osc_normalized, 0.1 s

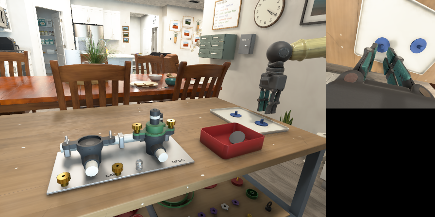R 597 -371 877, -1 1 -100, 98 -21 -1, 26. Camera 221 424 1105, 79 -53 -31, -55 -83 4

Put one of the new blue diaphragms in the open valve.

[-0.004, 0.001, -0.041, 0.000, 0.000, 0.000, 0.53]
